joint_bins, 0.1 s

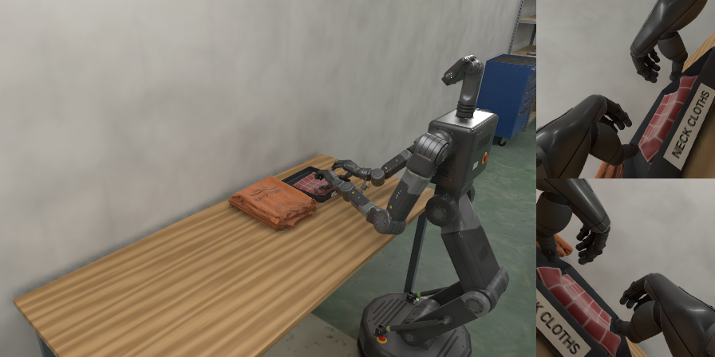R joints 51 26 -97 82 -54 -61 110, 578 -62 75, 82 3 -57, 54 28 80, 26, tips 14 26 124, 21 66 125, 4 67 125, -13 66 122, -28 66 109. L joints 12 12 -29 86 -49 -9 45, 571 75 73, 80 -5 -60, -51 47 -72, 30, tips 16 -21 125, 21 -64 125, 4 -68 125, -12 -65 121, -28 -66 109. Torso joints 365. Base. Camera -500 1651 992, 61 -67 -43, -74 -68 2

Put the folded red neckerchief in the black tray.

128 129 128 130 128 127 127 61 128 128 128 128 128 128 128 128 128 128 128 128 128 128 128 127 129 127 130 128 127 128 61 128 127 128 128 128 128 128 128 128 128 128 128 128 128 128 128 128 128 128
